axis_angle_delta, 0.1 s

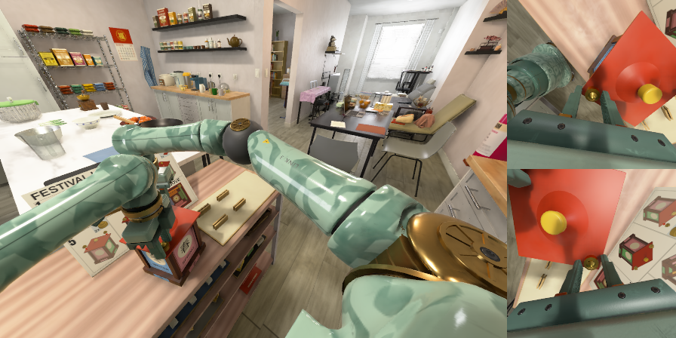R 626 -129 190, 0 0 -100, 61 79 0, 35. L 469 -80 188, 0 0 -100, 77 -64 0, 35. Base. Head -45 33. Camera 138 -63 572, 59 -59 -54, -71 -71 0

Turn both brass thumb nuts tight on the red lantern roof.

right position: 0.1 0.0 -0.1; rotation: 0.00 0.00 1.00 26.5
left position: 0.1 0.0 -0.1; rotation: 0.00 0.00 1.00 26.5
base: 0.0 0.0 0.0
